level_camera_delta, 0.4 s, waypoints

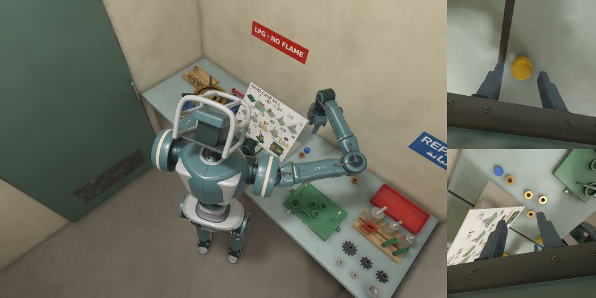R 419 980 779, 0 100 0, 4 0 -100, 46. L 114 1274 736, 0 100 0, 68 0 -73, 53. Base. Camera 2153, -1 83 56, 100 2 0

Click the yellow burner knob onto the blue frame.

R500500500 L501523499500500500500 B500500500
